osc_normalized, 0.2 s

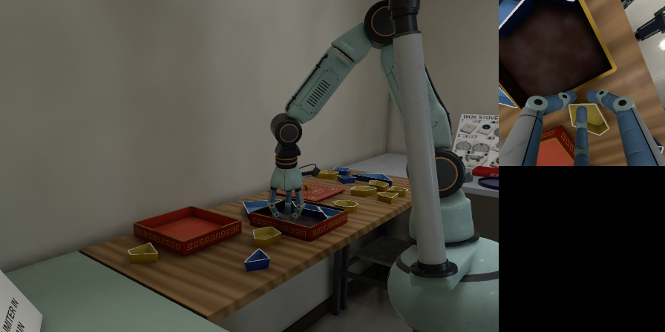R 312 130 73, 9 -16 -98, -49 85 -18, 20, tips 0 -18 146, 15 9 147, -16 9 146. Base. Camera -371 1061 447, 65 -73 -20, -75 -66 0

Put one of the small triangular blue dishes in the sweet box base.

[-0.123, 0.315, -0.003, 0.009, 0.006, 0.229, 0.71, 0.000, 0.000, 0.000, 0.000, 0.000, 0.000, 0.000, 0.000, 0.000, 0.000, 0.000, 0.000]
